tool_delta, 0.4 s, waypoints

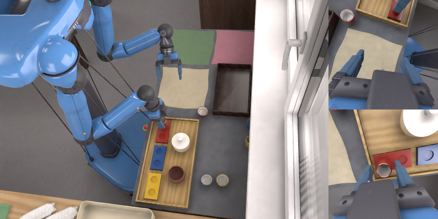R -211 1399 813, 17 98 -3, -16 0 -99, 58. L -171 1354 1027, -2 82 -58, -100 0 4, 94. Base. Camera 1479, -12 84 52, 99 14 0

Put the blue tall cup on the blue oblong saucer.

R533494473500503500501 L500500500 B500500500
